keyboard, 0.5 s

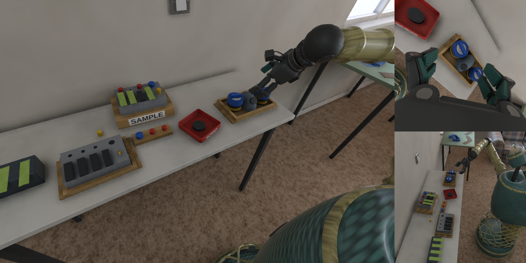R 249 363 589, -29 81 51, 50 -32 81, 95. Base. Camera 568, 4 73 68, 100 -5 0

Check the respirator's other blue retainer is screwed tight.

esc
